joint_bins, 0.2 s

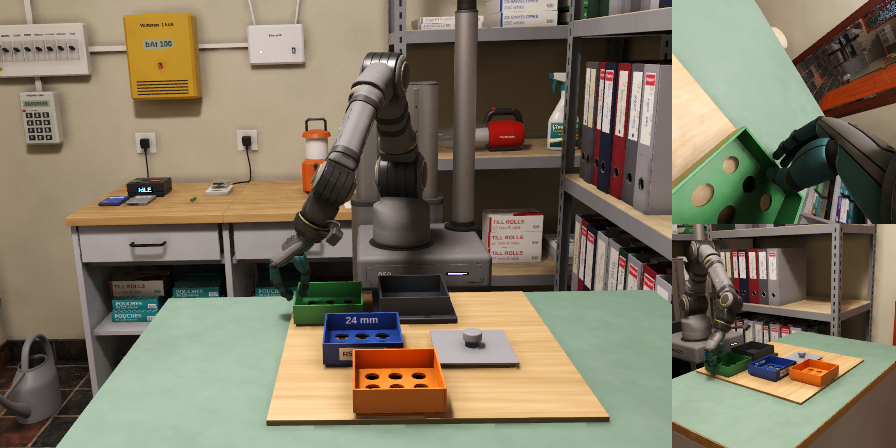R joints 15 25 -5 104 -34 54 87, 420 -211 52, -16 15 -97, -1 -99 -16, 11, tips 13 28 105, 18 51 105, 3 51 106. Torso joints 516. Base. Camera 1548 -87 467, -97 -4 -25, -4 100 -3

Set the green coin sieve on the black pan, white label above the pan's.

127 131 127 130 127 124 131 3 128 131 128 128 125 128 128 125 128 128 128 128 128
